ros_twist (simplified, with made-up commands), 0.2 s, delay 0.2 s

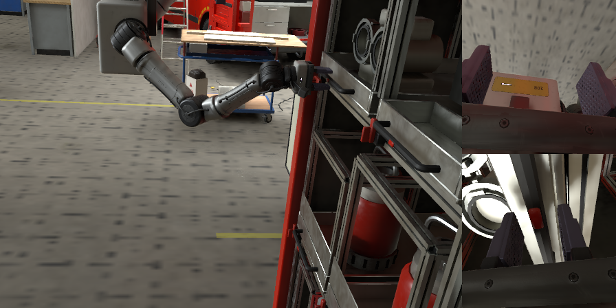R 692 -587 1570, 100 1 1, 1 0 -100, 40. L 379 -13 1727, 0 0 -100, 0 -100 0, 94. Camera 268 -1982 1932, 9 91 -41, 100 -7 7

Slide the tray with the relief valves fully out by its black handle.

right_twist: {linear: {x: 0.021, y: -0.018, z: 0.004}, angular: {x: 0.00, y: 0.00, z: 0.00}}
right_gripper: {position: 0.000}
left_twist: {linear: {x: 0.000, y: 0.000, z: 0.000}, angular: {x: 0.00, y: 0.00, z: 0.00}}
left_gripper: {position: 0.094}
